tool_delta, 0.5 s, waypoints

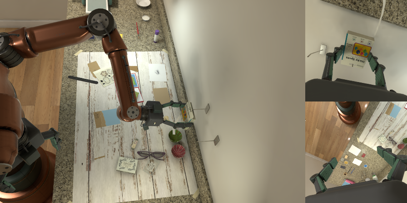R -238 710 242, 0 100 0, 61 0 79, 138. L 259 941 578, 98 18 13, -13 0 99, 86. Camera 1197, 10 82 56, 99 -12 0

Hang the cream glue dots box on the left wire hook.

R500500500 L499499528500502500494
